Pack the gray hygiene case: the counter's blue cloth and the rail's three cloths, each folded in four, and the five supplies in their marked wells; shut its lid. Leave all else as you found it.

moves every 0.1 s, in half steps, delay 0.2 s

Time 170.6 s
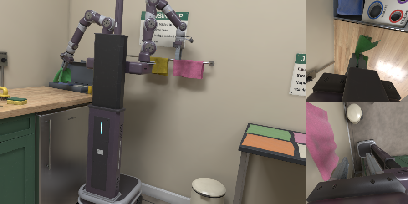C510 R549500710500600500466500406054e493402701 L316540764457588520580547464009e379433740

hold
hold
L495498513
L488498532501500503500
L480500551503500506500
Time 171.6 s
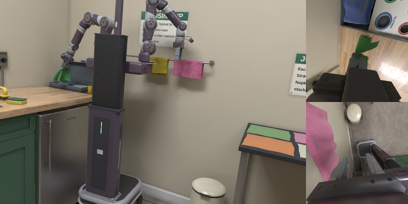C510 R549499710500600500466500406054e493402701 L309540780452585522577553465009e375437748

L468498569504500509500
L467498568504500509500
L467498568504500509500
L468498567504502509500
L468496567504502509500
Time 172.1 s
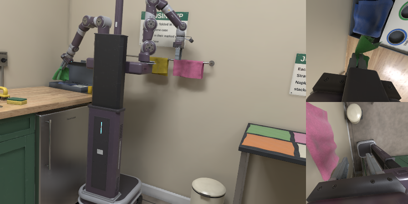C510 R548499710500600500466500406054e493402701 L301540798446580524573559467009e370443757

L465496567506500510500
L465500567505500507500
L465502567505500507500
L467502568505500507500
L466504570504500509500
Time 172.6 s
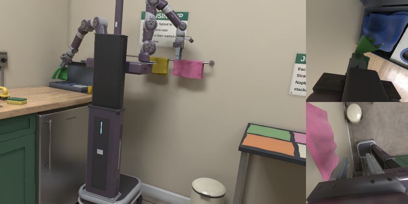C510 R548499710500600500466500406054e493402701 L292541814441576526570565468009e365448765

L465506567503500508500
L461508566503502506500
L457510561503502506500
L455512556505500507500
L452516549505500507500
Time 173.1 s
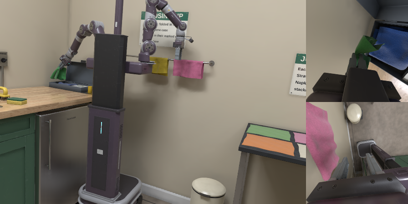C510 R548499710500600500466500406054e493402701 L282544833437572528565569470009e357458779

L449518541503500506500
L456516529502500505500
L466512518
L481504510503502504500
hold
